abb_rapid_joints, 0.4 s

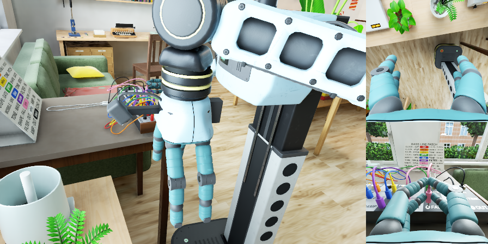R joints -47 37 32 63 -6 71 138, 266 -583 98, 99 17 2, 17 -99 2, 0, tips 18 -3 132, 19 8 132, -19 14 131, -19 -8 130. L joints 90 88 -78 122 -83 100 -55, 368 361 291, 0 0 -100, 0 -100 0, 112, tips 19 66 131, 19 -66 131, -19 -66 131, -19 66 131. Torso joints 759. Base. Camera 453 622 525, -28 -85 -46, -96 27 8
T_ROB_R: MoveAbsJ [-46.7,36.6,32.4,63.2,-5.9,70.6,138.4], vmax, fine, tool0;
T_ROB_R: g_MoveTo 0.0;
T_ROB_R: Set_thumb [18.2,-2.9,131.8];
T_ROB_R: Set_index [18.6,7.6,131.7];
T_ROB_R: Set_middle [-18.6,14.3,131.0];
T_ROB_R: Set_ring [-18.6,-7.5,130.1];
T_ROB_L: MoveAbsJ [90.0,88.2,-77.6,122.5,-83.2,100.5,-55.1], vmax, fine, tool0;
T_ROB_L: g_MoveTo 111.7;
T_ROB_L: Set_thumb [18.6,66.1,131.0];
T_ROB_L: Set_index [18.6,-66.1,131.0];
T_ROB_L: Set_middle [-18.6,-66.1,131.0];
T_ROB_L: Set_ring [-18.6,66.1,131.0];
Set_torso [758.8];
Set_base [0.0,0.0,0.0];

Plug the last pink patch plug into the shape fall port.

T_ROB_R: MoveAbsJ [-43.7,36.8,30.4,59.3,-6.5,72.4,137.3], vmax, fine, tool0;
T_ROB_R: Set_thumb [18.1,19.8,117.5];
T_ROB_R: Set_index [18.6,-24.5,109.4];
T_ROB_R: Set_middle [-18.6,-17.1,113.0];
T_ROB_R: Set_ring [-18.6,21.1,111.8];
